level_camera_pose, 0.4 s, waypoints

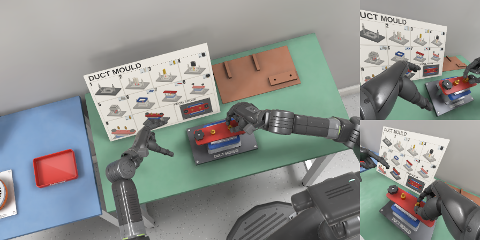R 25 1513 521, -46 86 -20, -45 -4 89, 4, tips 15 32 124, 16 58 125, 7 45 63, -10 42 56, -22 42 50. L -190 1500 479, 72 67 18, 24 0 -97, 96, tips 15 11 123, 24 -102 125, 6 -105 125, -10 -40 66, -21 -39 59. Base. Camera 1641, -9 94 34, 100 10 0
R506878380454586480455496589004t500500500i500500500m500500500r500500500l500500500 L452875370572567518524500403096t500500500i500500500m500500500r500500500l500500500 B500500500

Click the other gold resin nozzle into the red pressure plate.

R520869386448581473451498587016t500493500i499510500m500499508r500498506l501498507 Lt500500501i499499499
